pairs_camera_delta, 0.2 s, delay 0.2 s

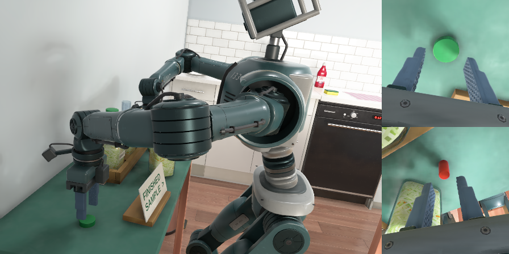R -122 67 1106, 8 97 23, 39 -24 89, 30. L -247 191 743, -11 95 31, 14 -29 95, 52. Base. Camera 485, 11 -94 -31

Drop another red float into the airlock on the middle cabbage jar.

R: position x=-3 y=+23 z=+8 | L: position x=+0 y=+0 z=+0 | base forward=+0 left=+0 turn_left=+0.0
